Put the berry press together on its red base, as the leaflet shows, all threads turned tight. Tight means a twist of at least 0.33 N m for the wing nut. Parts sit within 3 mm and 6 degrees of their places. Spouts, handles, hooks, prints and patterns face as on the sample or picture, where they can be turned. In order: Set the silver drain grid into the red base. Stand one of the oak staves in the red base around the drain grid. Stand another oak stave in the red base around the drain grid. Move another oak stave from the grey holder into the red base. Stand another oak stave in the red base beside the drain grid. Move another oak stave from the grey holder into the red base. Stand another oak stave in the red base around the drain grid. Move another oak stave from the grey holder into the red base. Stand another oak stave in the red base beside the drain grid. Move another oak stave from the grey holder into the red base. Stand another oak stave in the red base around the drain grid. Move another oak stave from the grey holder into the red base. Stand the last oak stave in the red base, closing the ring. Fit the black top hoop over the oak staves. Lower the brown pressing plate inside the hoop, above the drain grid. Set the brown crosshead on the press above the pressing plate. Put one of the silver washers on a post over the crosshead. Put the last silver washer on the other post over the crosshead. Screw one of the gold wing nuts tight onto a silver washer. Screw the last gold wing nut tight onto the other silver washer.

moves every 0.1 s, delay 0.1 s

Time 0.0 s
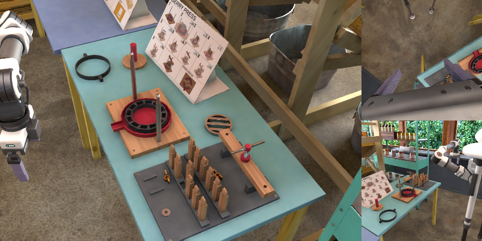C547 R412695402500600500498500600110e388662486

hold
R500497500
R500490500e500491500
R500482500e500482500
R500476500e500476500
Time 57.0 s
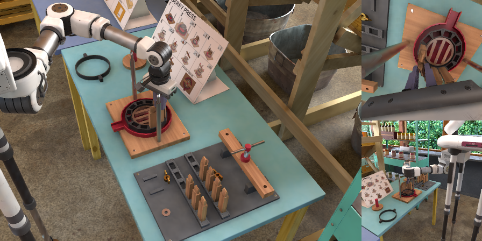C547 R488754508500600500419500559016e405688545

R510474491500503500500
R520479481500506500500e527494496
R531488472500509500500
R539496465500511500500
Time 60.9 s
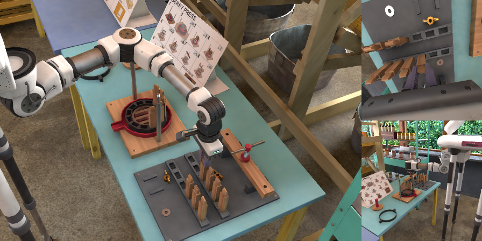C547 R525759449499600499459501591018e462692515

R496468503500497500500
R491465506501495500500
R478469514501489500500
R467477522500484500500
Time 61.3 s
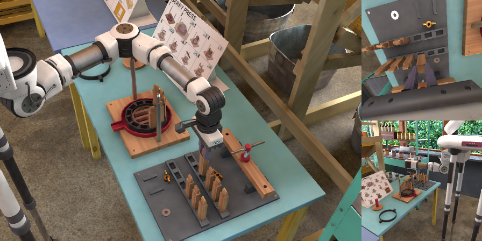C547 R522746451500600500454500589018e458686519

R460485527499481500500
R458490527500481500500
R457493527500480501500
R458494527500480501500
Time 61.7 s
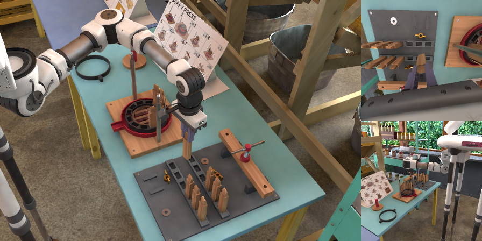C547 R506740462501600499432501574018e443682531

R458494528500480501500
R458493527500481501500
R458493527500481501500
R459493527500480500500
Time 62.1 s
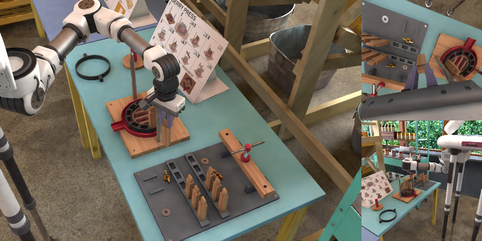C547 R489737474500600499414501552018e423680540

R459494528500480500500
R460494529500480501500
R463495533500481501500
R467497537500481501500
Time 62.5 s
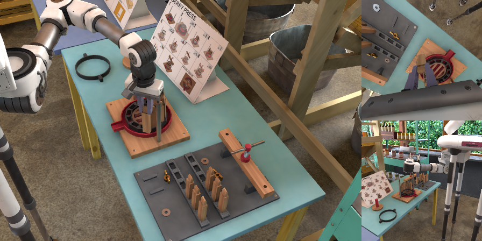C547 R473735486500600499403500525018e400678545

R475500542500481500500
R483503545500480500500
R492506548500480500500e469508496
R498508549500481500500
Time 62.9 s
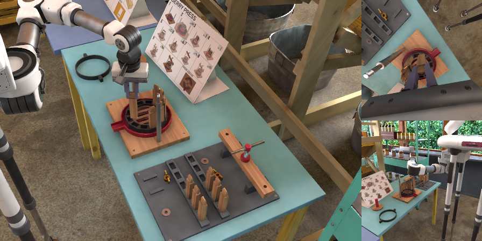C547 R464735504500600499400500497018e381680544

R503509550500481500500
R506510549501481500500
R507514545501482500500
R506519538501484500500
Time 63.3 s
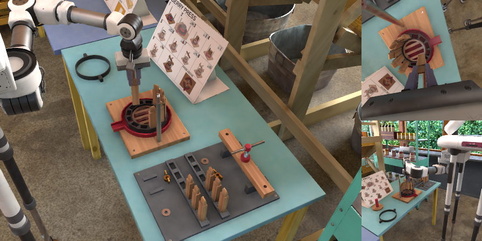C547 R466739525500600499404500470018e377683544

R503522524500490500500
R501521510500496500500
R500513501
R501505499
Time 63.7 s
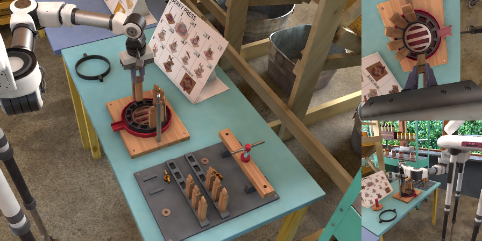C547 R467748533500600499409500459018e377687544

hold
hold
R499503500
R499506500
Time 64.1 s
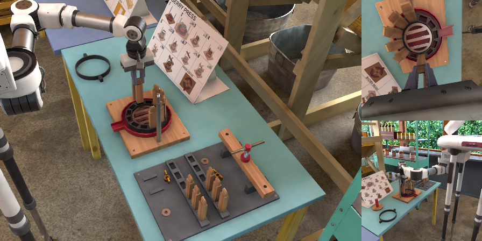C547 R468748533500600499409500459018e377687544

R500509500
R500510500
R500512500
R500515500
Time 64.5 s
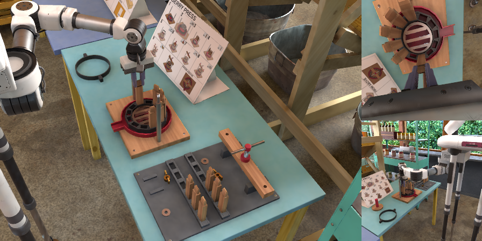C547 R467752533501600499409500459018e377689544

R500516500
R500515500
R500511500
hold
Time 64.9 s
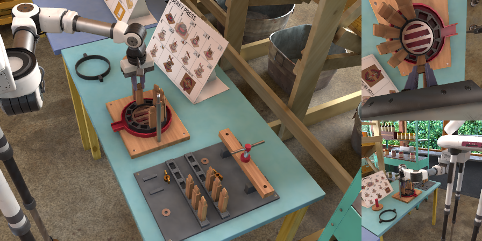C547 R467755533501600499409500459018e378690544

R500506500
R500501500
R500500500
hold
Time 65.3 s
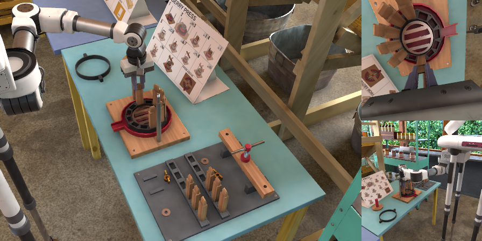C547 R468755533500600499409500459018e377690544

hold
R500500500500500500510
hold
hold
hold
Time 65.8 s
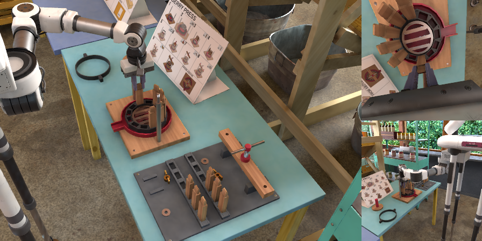C547 R468755533500600499409500459028e377690544

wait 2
R500495500
R500486500
R500477496500500500491
R502472488
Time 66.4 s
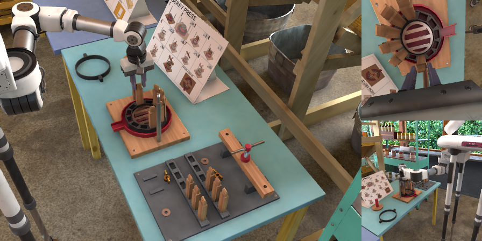C547 R468751533501600499409500459028e377687544

R504475475
R506483459e514493502
R507489449
R508491446
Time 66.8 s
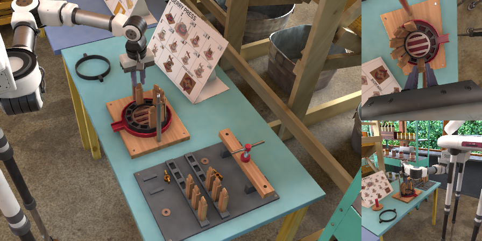C547 R469742520500600499409500459019e382683545

R509491446
R509491446
R510492447500500500500
R511493447
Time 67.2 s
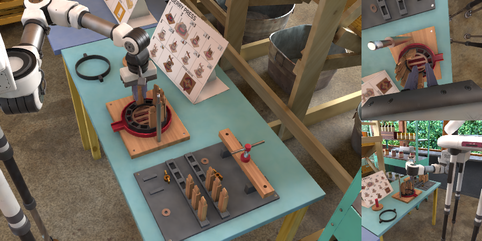C547 R472738498500600500409500459019e396679545

R515494447
R519496448
R524499450
R527501453
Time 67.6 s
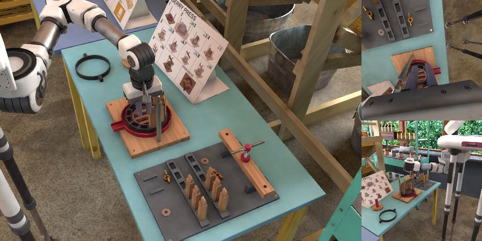C547 R477736476500600500409500459019e418675541

R531503455
R534505458
R537506459e554505473
R538507460500499500500e551507471
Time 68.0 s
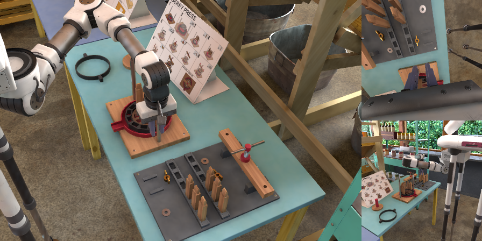C547 R490738458500600500409500459019e442675531

R538508460
R538508461
R535510463
R532515467
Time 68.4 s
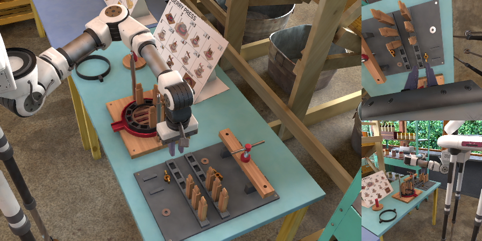C547 R505741440499600500409499458019e460677516

R523519477
R512521489
R503516497
R500509501
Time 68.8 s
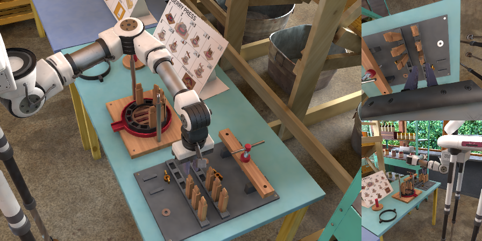C547 R513749432499600500409499458019e466681509

R500502501
hold
hold
hold
R500506500
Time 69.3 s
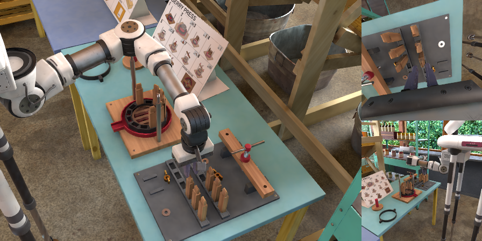C547 R513750432500600500409500458019e466682510

R500513499
R500517499
R500516500
R500514500
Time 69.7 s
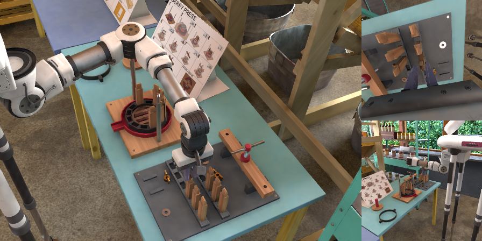C547 R513756432500600500409500458019e467685509

R500512500
R500508500500501499500
hold
hold
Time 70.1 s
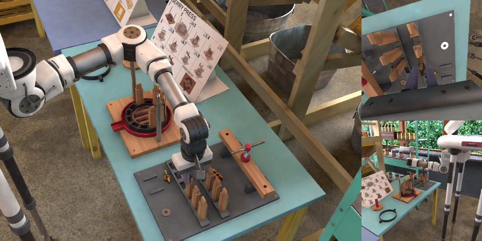C547 R513759432500600500409500459019e467686509

R500499500500500500481
hold
R500500500
hold
hold
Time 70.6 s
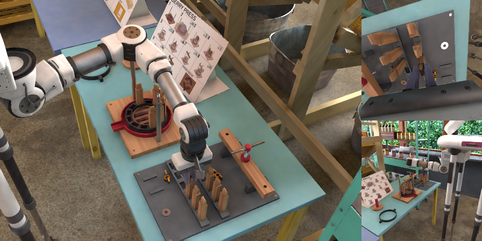C547 R513759432501600500409500459007e467686509

hold
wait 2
R500490500
R500480501500499500500
R498471507500497500500
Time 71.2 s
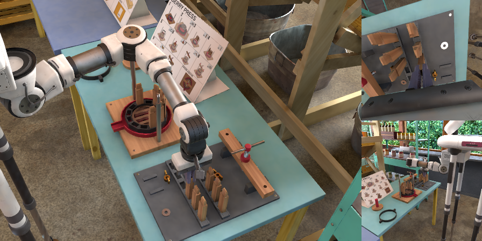C547 R513756432500600500409500459006e466684510

R496469516500495500500
R492471530500492500500
R488475542500489500500
R487477549500487501500
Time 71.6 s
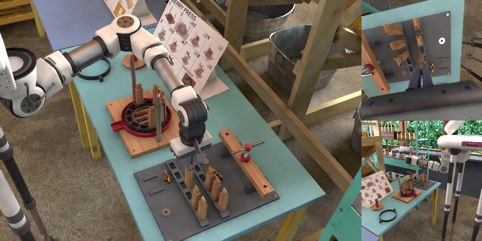C547 R511745441501600500413501451006e458677518

R486478549500486501500
R486478549500486500500e461491527
R487478549500487500500
R487478550500487501500
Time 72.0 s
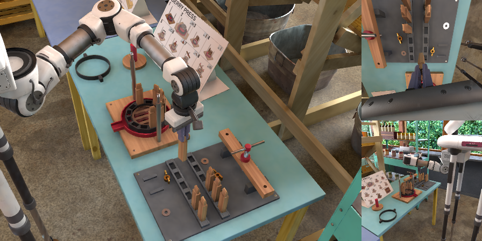C547 R506735461501600499424500435006e442673530

R487478550500486500500
R486478549500486500500
R486478549500487500500
R487478549501487501500
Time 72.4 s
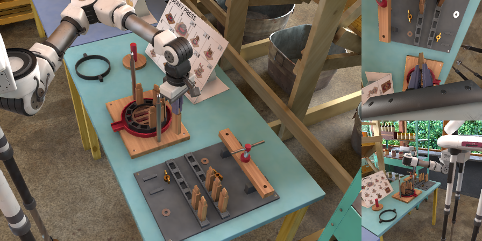C547 R501726482501600499438500421006e425669537

R486478550501486501500
R484480549500486500500
R481483549500486500500
R477486548500486500500
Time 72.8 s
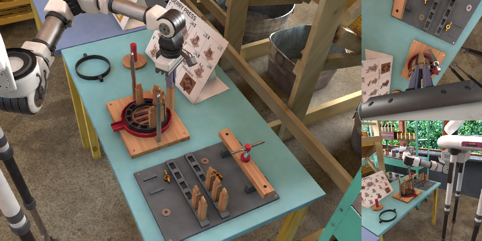C547 R495718502501600499455500411006e410666541

R474489548501486500500
R470495547501486500500
R468502544500486501500
R471516539500487500500
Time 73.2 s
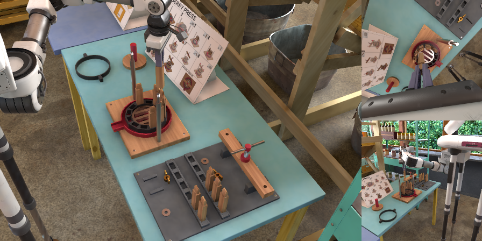C547 R485714522501600500474500404006e394665542

R476530532500489500500e471519503
R484543520500492500500
R492551509500495500500
R498553503
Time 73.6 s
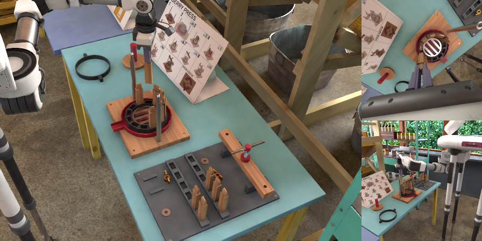C547 R476728534501600499488500401006e385674544

R500549500500498500500
R500538500
R500526500
R500513500
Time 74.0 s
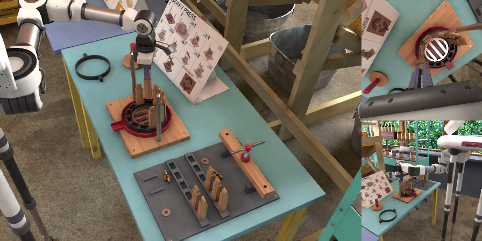C547 R476746535501600499490499400006e385682545

hold
R500500499
hold
R500500500
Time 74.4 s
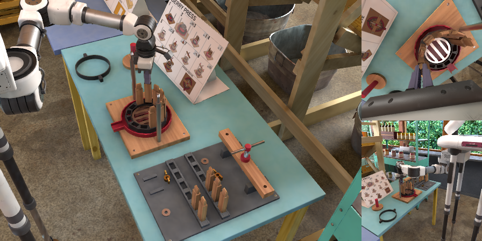C547 R476748534501600500490500400006e385682545

R500503500
R500506500
R500509500
R500510500
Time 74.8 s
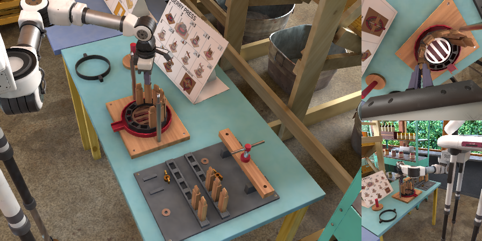C547 R476750534501600500490500400006e386683545

R500514500
R500517500
R501518500
R501516500
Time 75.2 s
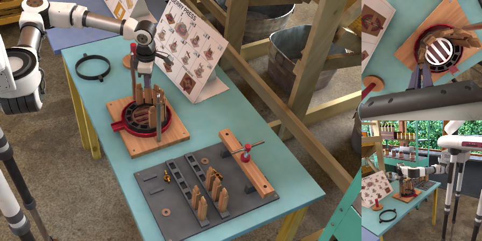C547 R476754534501600500490500400006e386685545

R500516500
R500515500500500500500
R499510500
R499505500
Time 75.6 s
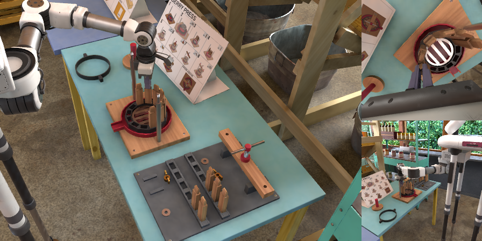C547 R476754534501600500490500400006e386685545

R499504500
hold
hold
R500509500
R500513500
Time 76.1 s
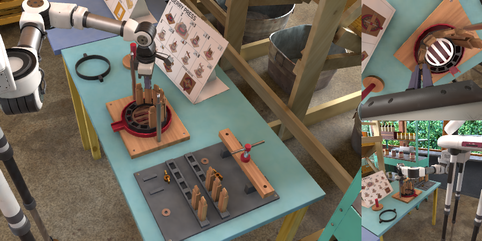C547 R476754534501600500490500400006e386685545

R500517500
R499521500
R499522500
R499521500
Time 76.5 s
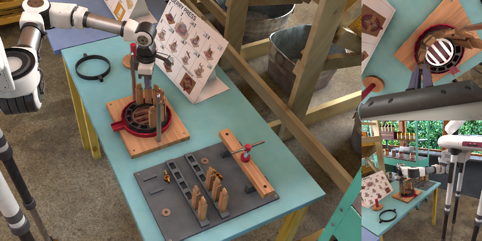C547 R476754534501600501490501400006e386685545

R499513500
R499506500
R499504500
hold
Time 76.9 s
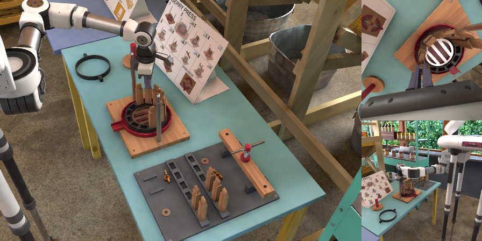C547 R476754534501600500490500400006e386685545

hold
R499508500
R499513500
R499517500
